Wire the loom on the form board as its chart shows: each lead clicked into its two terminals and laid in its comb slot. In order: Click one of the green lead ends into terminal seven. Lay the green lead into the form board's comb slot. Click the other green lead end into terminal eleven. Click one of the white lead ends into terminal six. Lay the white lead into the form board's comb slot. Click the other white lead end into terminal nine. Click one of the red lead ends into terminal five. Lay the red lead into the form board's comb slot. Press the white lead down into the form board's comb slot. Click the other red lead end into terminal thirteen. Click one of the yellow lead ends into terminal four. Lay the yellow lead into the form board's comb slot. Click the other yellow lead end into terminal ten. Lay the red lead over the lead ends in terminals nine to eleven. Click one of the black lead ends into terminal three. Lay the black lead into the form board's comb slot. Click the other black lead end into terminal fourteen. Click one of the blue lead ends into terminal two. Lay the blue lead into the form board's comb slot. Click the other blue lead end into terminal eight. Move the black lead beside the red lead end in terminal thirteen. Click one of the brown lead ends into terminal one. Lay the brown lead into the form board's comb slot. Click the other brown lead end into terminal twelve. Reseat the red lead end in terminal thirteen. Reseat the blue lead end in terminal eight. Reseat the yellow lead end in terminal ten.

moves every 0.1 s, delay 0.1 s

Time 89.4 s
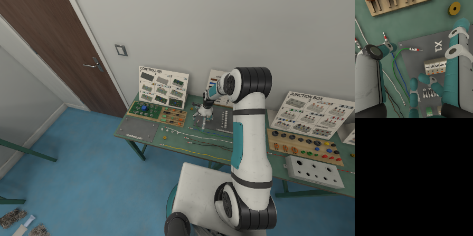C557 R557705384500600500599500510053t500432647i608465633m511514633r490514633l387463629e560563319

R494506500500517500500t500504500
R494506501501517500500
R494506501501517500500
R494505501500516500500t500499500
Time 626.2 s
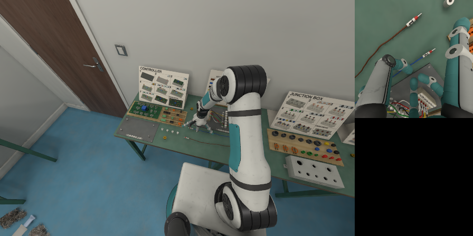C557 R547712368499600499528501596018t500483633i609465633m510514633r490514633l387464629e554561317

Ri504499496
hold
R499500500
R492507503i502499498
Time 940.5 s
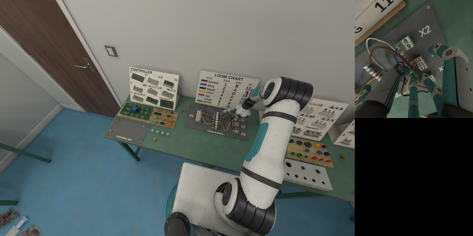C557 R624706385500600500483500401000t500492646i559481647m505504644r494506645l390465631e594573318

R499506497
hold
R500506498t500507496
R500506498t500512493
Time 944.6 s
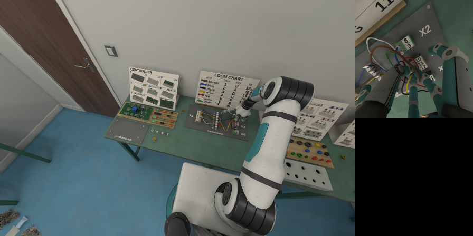C557 R624706384500600499483499401000t500491647i559481647m505504644r494506645l390465631e594572317

R500496499
hold
hold
hold
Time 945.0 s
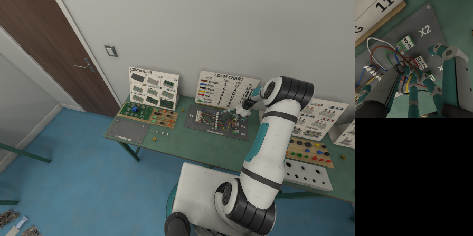C557 R624705384500600499483499401000t500491647i559481647m505504644r494506645l390465631e594571317

R500499499
R500501499
R500502499
R500503498
R500504498
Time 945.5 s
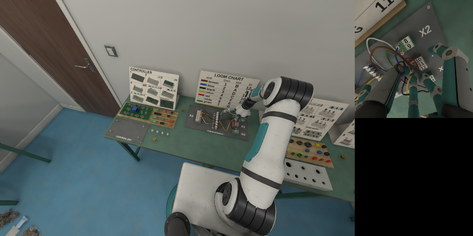C557 R624706384500600500483500401000t500491647i559481647m505504644r494506645l390465631e594572318

R500505498
R501506498
R501506498
R500507497
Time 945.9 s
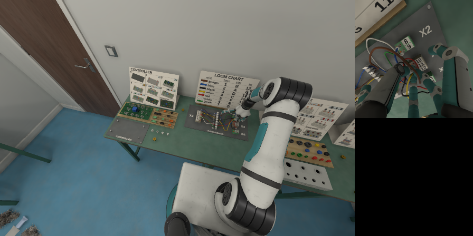C557 R624707385500600500483500401000t500491646i559481647m505504644r494506645l390465631e594573319

R500508496
R499508496
R499508497
R500508497
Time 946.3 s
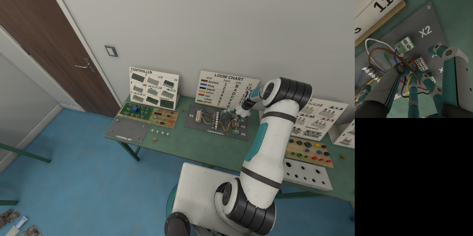C557 R624707385500600500483500401000t500491646i559481647m505504644r494506645l390465631e594573319

R500509497
R500509496
hold
hold
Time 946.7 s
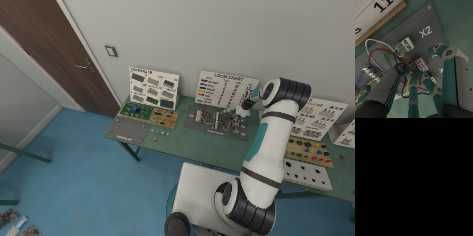C557 R625708385500600500483500401000t500491646i559481647m505503644r494506645l390465631e595574319

R499506496
R499503497
R499500497
R499498497
R499497497
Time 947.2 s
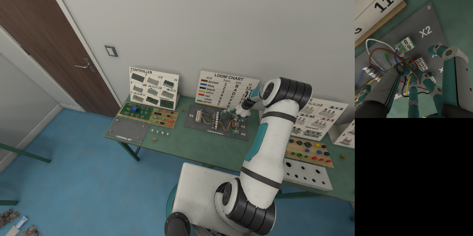C557 R624707385500600500483500401000t500491647i559481647m505503644r494506645l390465631e594573318

R500496498
R500496498
R500496498
R500496499
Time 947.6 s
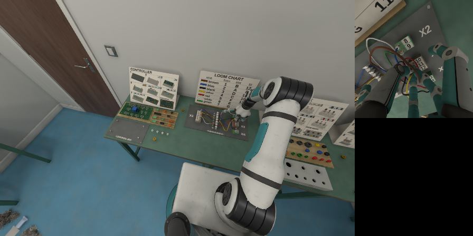C557 R624706384500600499483499401000t500491647i559481647m505503644r494506645l390465631e594572317

hold
hold
hold
R500496499
hold
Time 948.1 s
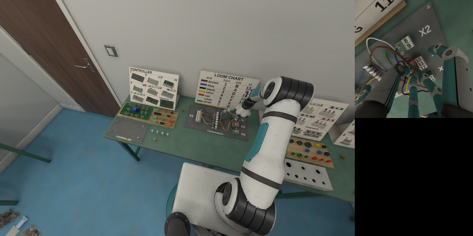C557 R624706384500600499483499401000t500491647i559481647m505503644r494506645l390465631e594572317

hold
hold
R501496499
hold
R500496499
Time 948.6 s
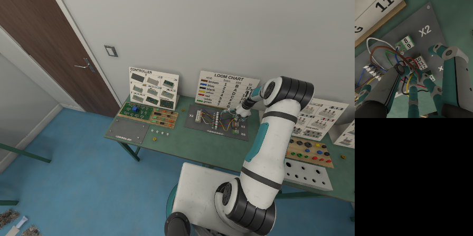C557 R624706384500600499483499401000t500491647i559481647m505503644r494506645l390465631e594572317

hold
hold
hold
R500499499
R500501499
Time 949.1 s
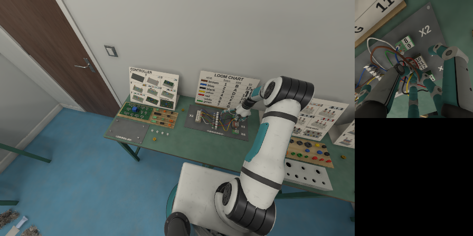C557 R624705384500600499483500401000t500491647i559481647m505503644r494506645l390465631e594572317

R500502498
R500503498
R500504498
R500505498
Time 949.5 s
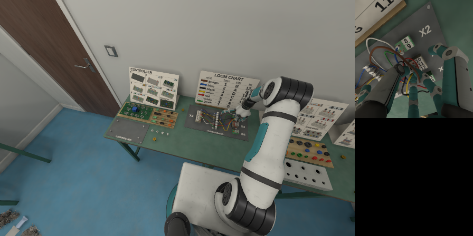C557 R624707384500600500483500401000t500491647i559481647m505503644r494506645l390465631e594572318

R501506498
R501506498
R500507498
R499508497
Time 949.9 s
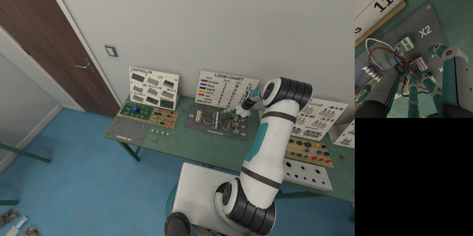C557 R624707385500600500483500401000t500491647i559481647m505503644r494506645l390465631e594573319

hold
R500508497
hold
hold
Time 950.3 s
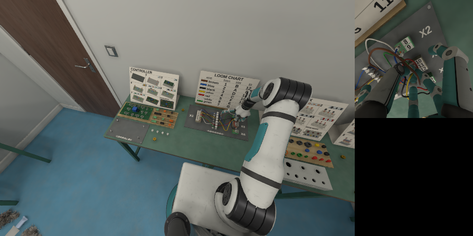C557 R625708385500600500483500401000t500491646i559481647m505503644r494505645l390465631e595574319

hold
R499504496
R499502497
R499500497
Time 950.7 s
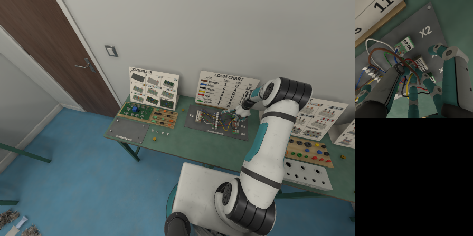C557 R624707385500600500483500401000t500491647i559481647m505503644r494505645l390465631e594573318

R499498497
hold
hold
Rt500495500m502507501r498506501
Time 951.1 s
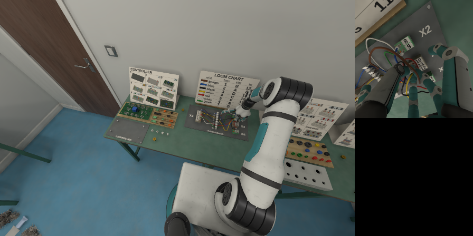C557 R624707384500600500483500401000t500491647i559481647m505503644r494505645l390465631e594572318

Rm502506501
Rm502506501r497506501
Rm503506500r496508502
Rm503506500
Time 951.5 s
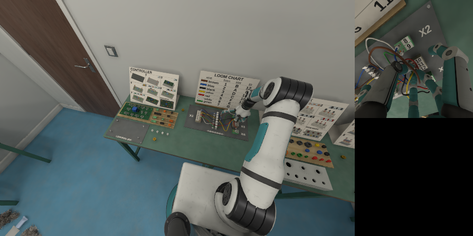C557 R624707384500600500483500401010t500486647i559481647m508511644r492509644l390465631e594572318

R500499499m503505500
Rm504505500
Rm504505500
Rm504506500
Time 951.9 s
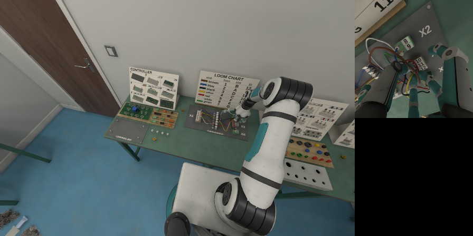C557 R624707384500600500483500401016t500486647i559481647m512516644r491511644l390465631e594572318

Rm505507501r498504502
Rm506508502
Rm506508502
Rm506508502
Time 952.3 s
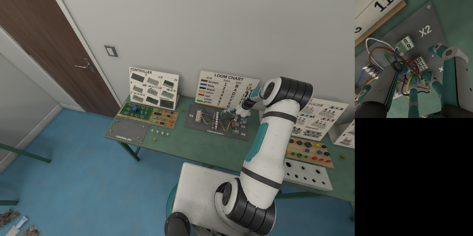C557 R624707384500600500483500401023t500486647i559481647m518525646r491511644l390465631e594572318

R500498499500497500500m505507501
R499497500500494500500
R499497501500491500500
R498496501500488500500
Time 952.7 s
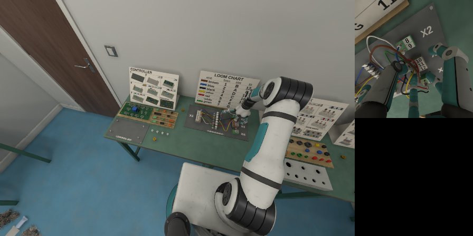C557 R624706385500600499491499400030t500486647i559481647m523531647r490513645l390465631e594572318

R499496500500487500500
R499497499500488500500
R500498499500490500500
R500497499501491500500
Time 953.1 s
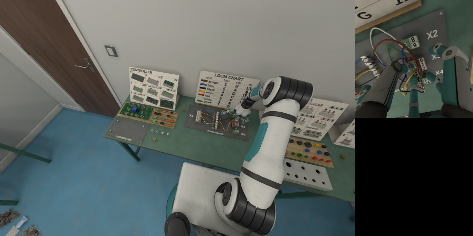C557 R623705385500600499509499400031t500486647i559481647m523531647r489514646l390465631e593572318

R500494499501494500500
R500491498
R500488499
R500486499
